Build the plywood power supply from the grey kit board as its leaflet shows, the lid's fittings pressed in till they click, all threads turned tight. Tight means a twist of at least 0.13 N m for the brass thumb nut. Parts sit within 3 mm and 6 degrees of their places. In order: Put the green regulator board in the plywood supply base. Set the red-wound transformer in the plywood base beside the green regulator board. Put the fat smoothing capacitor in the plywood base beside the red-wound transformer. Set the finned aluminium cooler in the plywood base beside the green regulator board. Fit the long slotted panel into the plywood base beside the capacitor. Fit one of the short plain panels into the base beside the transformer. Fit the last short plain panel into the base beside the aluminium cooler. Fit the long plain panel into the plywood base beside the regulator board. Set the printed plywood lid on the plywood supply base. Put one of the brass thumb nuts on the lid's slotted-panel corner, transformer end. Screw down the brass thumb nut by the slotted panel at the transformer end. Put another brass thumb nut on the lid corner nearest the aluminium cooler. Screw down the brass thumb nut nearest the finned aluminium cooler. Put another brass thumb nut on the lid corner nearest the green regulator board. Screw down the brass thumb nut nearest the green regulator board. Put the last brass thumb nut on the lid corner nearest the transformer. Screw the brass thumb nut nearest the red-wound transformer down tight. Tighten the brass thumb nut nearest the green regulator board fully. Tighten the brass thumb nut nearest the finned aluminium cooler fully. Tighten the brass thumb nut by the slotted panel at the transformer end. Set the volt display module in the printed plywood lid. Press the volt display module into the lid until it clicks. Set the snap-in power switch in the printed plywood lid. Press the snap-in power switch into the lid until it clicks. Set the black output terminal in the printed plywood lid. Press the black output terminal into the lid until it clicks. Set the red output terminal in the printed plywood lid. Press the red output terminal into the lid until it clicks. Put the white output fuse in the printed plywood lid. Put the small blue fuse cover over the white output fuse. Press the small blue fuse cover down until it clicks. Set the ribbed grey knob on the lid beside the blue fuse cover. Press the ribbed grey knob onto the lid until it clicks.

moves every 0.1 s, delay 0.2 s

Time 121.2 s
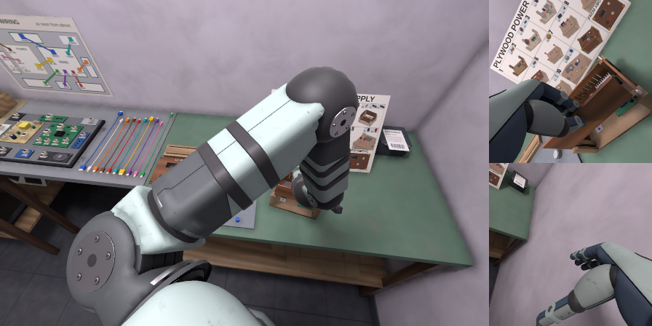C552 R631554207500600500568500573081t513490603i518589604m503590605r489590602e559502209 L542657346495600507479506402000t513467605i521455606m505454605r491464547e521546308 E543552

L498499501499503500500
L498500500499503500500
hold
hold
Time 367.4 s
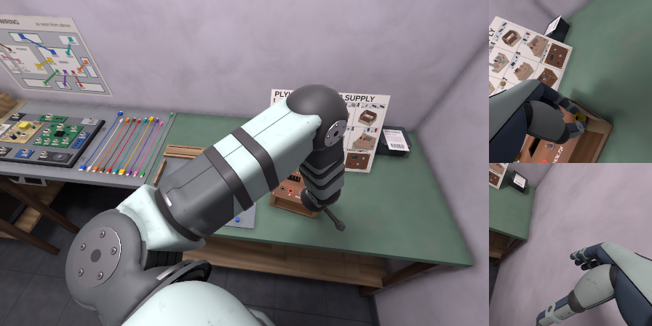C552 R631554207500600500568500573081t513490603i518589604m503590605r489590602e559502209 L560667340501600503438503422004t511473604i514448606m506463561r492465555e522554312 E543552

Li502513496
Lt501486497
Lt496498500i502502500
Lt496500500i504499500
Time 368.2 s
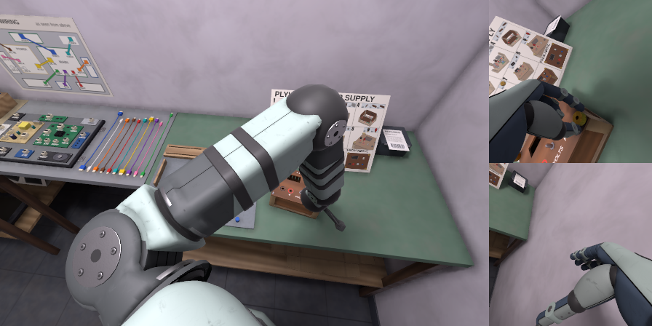C552 R631554207500600500568500573081t513490603i518589604m503590605r489590602e559502209 L560667340501600503438503422001t501470604i524451606m506463561r492465555e522554312 E543552

Lt513506500i488494500
Lt511502500i491499500
Lt506495499i495505499
Lt502489498i499512498
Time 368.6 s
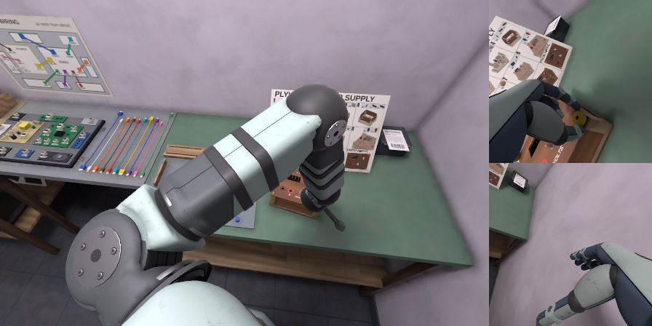C552 R631554207500600500568500573081t513490603i518589604m503590605r489590602e559502209 L560667340501600503438503422011t508477605i518443606m506463561r492465555e522554312 E543552

Lt501486497i502514497
Lt498489497i502512497
hold
Lt497489497i502512497
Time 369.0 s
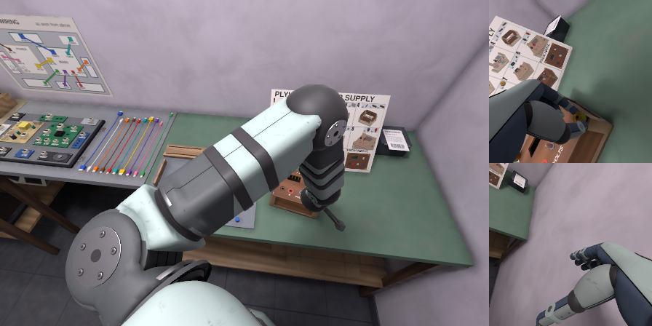C552 R631554207500600500568500573081t513490603i518589604m503590605r489590602e559502209 L560667340501600503438503422005t513473604i513448606m506463561r492465555e522554312 E543552

Lt498488497i503512496
Lt498487497i504512496
Lt498487497
Lt499486497i503513496
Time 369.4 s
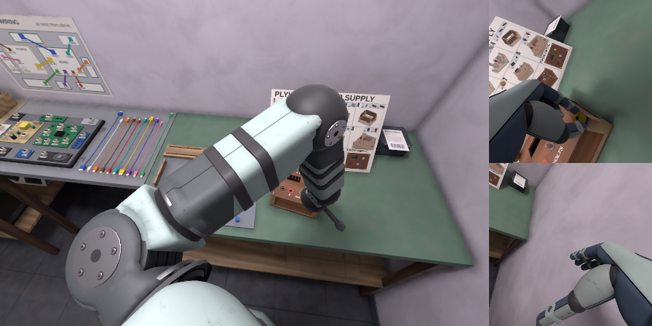C552 R631554207500600500568500573081t513490603i518589604m503590605r489590602e559502209 L560667340501600503438503422004t510473604i515449606m506463561r492465555e522554312 E543552

Lt500486497
Li500513496
Lt496499500i502500500
Lt495502500i504497500
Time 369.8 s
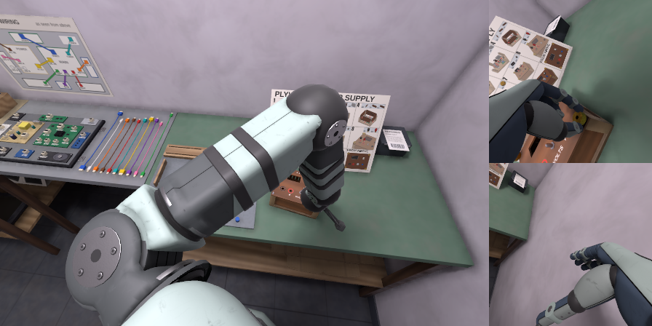C552 R631554207500600500568500573081t513490603i518589604m503590605r489590602e559502209 L560667340501600503438503422000t505470604i522452606m506463561r492465555e522554312 E543552

Lt496503500
Lt501505500i500495500
Lt507507500i494493500
Lt512507500i489494500
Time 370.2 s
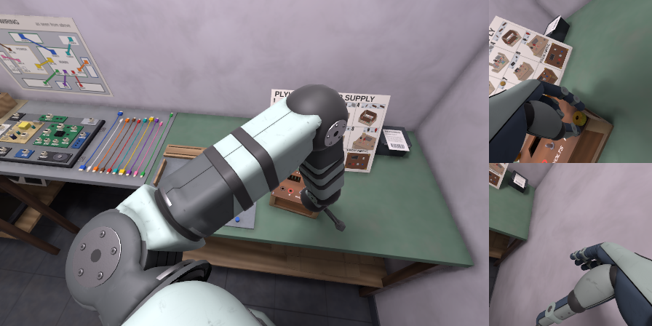C552 R631554207500600500568500573081t513490603i518589604m503590605r489590602e559502209 L560667340501600503438503422002t500471604i525450606m506463561r492465555e522554312 E543552

Lt512505500i489496500
Lt508498499i493502500
Lt504491498i498509499
Lt501486497i501514497
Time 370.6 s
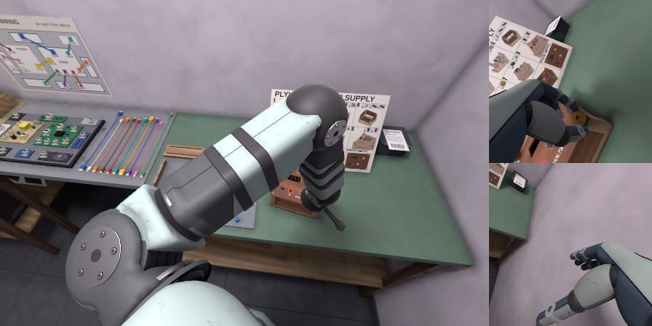C552 R631554207500600500568500573081t513490603i518589604m503590605r489590602e559502209 L560667340501600503438503422013t512478604i514443606m506463561r492465555e522554312 E543552

Lt498488497i502513497
Li502512497
Lt497489497
Lt498488497i503512496
Lt498487497
